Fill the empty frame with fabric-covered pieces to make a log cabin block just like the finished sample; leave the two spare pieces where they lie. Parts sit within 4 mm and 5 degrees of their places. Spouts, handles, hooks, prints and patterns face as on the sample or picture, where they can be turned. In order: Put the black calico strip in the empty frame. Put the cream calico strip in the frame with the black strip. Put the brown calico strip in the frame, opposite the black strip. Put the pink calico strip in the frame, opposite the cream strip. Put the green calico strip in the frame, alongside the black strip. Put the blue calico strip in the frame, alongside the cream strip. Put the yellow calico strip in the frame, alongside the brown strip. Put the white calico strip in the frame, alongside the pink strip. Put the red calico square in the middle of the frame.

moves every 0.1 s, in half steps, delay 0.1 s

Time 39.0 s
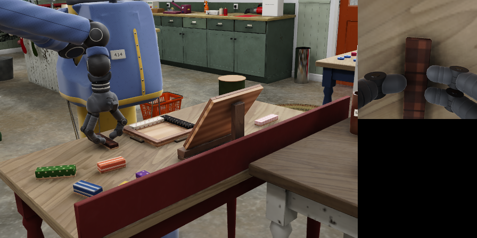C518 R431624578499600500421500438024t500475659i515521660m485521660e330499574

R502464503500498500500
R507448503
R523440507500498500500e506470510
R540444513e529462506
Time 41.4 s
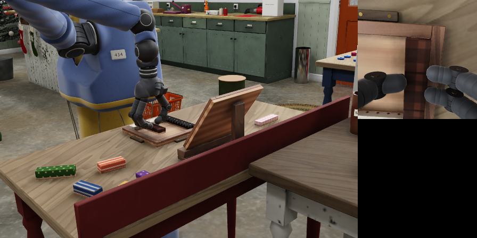C518 R471615587500600501425501434024t500475659i515521660m485520660e371488570

R500508504
R499508505
R497506507
R497506507
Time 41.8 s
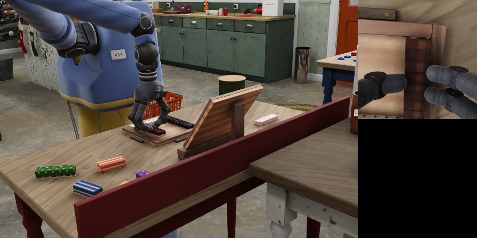C518 R471618587500600501425501434024t500475659i515521660m485520660e372488570

R498508504
R498508501
R497508499
R496506498
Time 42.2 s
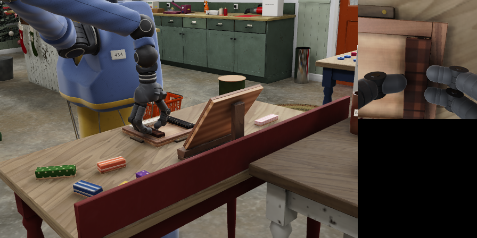C518 R470620587500600501425501434024t500475659i515521660m485521660e372490569

R499504498
R500502500
hold
hold
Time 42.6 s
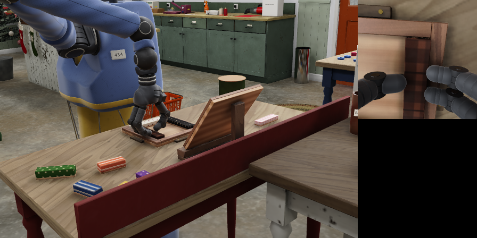C518 R470622587500600501425501434024t500474659i515520660m485520660e371491569

Rt500506497i500496499m500496499
Rt500501500i500499500m500499500
Rt500498500i500502500m500502500
Rt500497500i500503500m500503500
Rt500496500i500505500m500505500
Rt500494500i500508500m500508500
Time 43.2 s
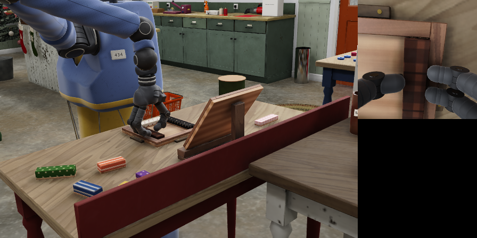C518 R469622587500600501425501434028t500472659i515522660m485522660e371491569

Rt500497500
hold
Rt500501500
hold
R502490503
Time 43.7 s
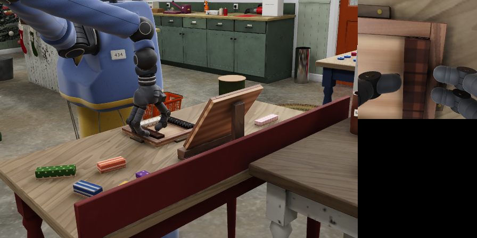C518 R470622587500600501425501434038t500469659i515529660m485529661e371491569

R502478503
R508462505500506500500
R520446509500514500500e504474511
R542450517500524500500e532474511
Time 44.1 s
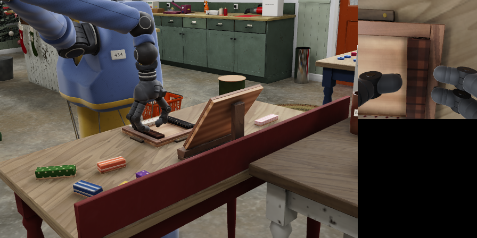C518 R471616587501600501423501437038t500469659i515529660m485529661e371489570

R574470526498532501500e569484506
R591490532498536501500e590498502
R596496532500536500500e594504502
R596496532500536500500e591506504
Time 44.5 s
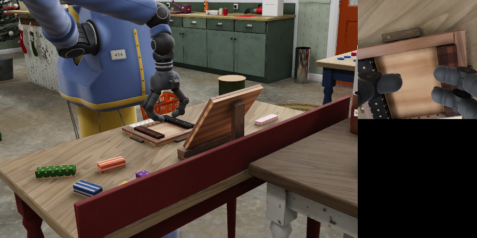C518 R484611591500600500411500454038t500469659i515529660m485529661e384484572

R594496533499538498500e592510506
R594496533499538498500e589512510
R594498533499536498500e591514511
R596500532499536498500e590518514
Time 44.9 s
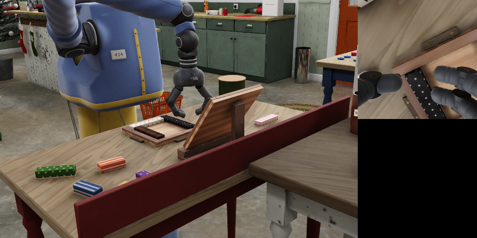C518 R507611599500600500401500484038t500469659i515529660m485529661e405485574

R597498533499536498500e589518517
R597498533500536500500e587520521
R596496532500536500500e586520523
R594498533499536498500e585522526
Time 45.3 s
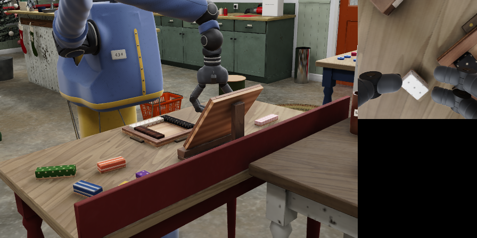C518 R529611605499600500401499512038t500469659i515529660m485529661e426488579

R594496533499536498500e586522530
R595498534499536498500e585526533
R596498532499536498500e585526538
R596498532499538498500e585522545
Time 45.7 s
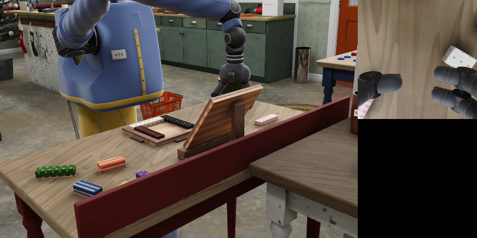C518 R549611612499600500408500539038t500469659i515529660m485529661e445492586

R596498532499538498500e585502561
R588500531499536498500e581504561
R577502528499536498500e570520547
R559510521499532498500
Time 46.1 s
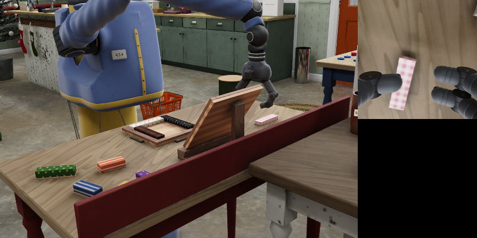C518 R569611618499600500422499563038t500469659i515529660m485529661e463493598

R540514513499522498500
R523510507499512498500
R508502505
hold
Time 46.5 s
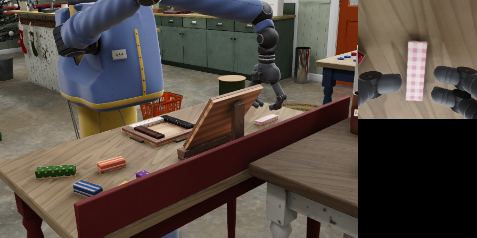C518 R577614620499600500432500574038t500469659i515529660m485529661e472498603

hold
hold
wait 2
R498498501
hold
